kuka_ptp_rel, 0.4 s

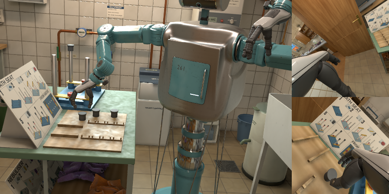R joints 81 75 -107 121 30 -73 107, 419 -405 85, 0 -1 -100, 75 -66 1, 52, tips 15 13 125, 21 80 126, 4 81 126. L joints 88 77 -27 118 99 -107 27, 354 360 474, 1 0 -100, -97 26 -1, 96, tips 15 12 123, 21 -106 124, 4 -106 125. Torso joints 355. Base. Camera 1266 641 610, -75 -58 -33, -63 77 8

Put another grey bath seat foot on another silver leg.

R: PTP_REL {A1 -4.24, A2 -2.60, A3 -0.92, A4 -4.07, A5 -3.11, A6 3.38, A7 3.07}
R: GRIP(53.1)
